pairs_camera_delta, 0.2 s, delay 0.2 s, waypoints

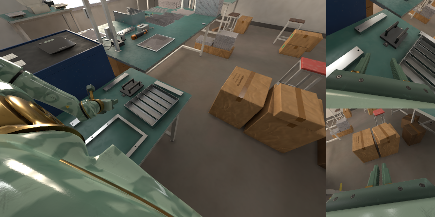R 530 137 331, 57 -10 82, 72 55 -43, 9. L -299 -44 669, 6 -25 97, 100 6 -5, 56. Base. Head 35 52. Camera 574, 0 -62 -79

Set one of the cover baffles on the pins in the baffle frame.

R: position x=+0 y=-1 z=+0 rotation rx=+0.2 ry=-0.5 rz=-0.6 grip=+1 | L: position x=-80 y=+15 z=-13 rotation rx=+0.2 ry=+10.6 rz=+13.8 | base forward=+0 left=+0 turn_left=-0.1
